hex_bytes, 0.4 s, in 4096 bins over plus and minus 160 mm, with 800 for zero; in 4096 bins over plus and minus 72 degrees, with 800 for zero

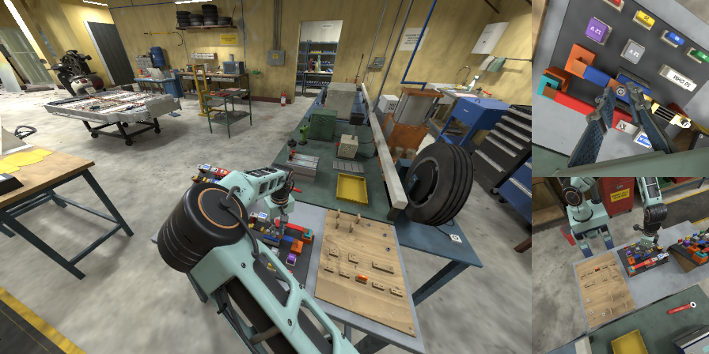R 48 606 454, 0 100 0, -92 0 -39, 22. Base. Camera 691, 0 59 81, 100 0 0

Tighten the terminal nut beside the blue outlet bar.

8038007C47F87FC2E2D6C800800800
